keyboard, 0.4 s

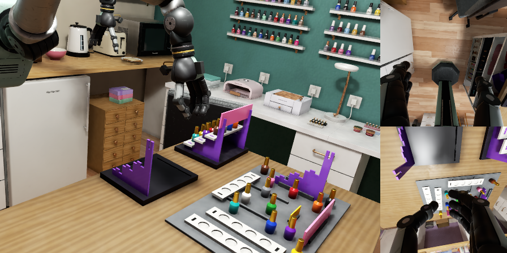R 43 276 871, 28 96 -10, 61 -10 78, 20, tips 0 -20 145, 23 18 147, 0 18 146, -23 18 146. L -360 240 1574, 0 100 0, 79 0 -62, 126, tips 0 76 145, 23 -74 147, 0 -74 147, -23 -74 147. Base. Camera 1397, 5 34 94, 99 -14 0

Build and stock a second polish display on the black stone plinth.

R> d98 r7 w27 x1
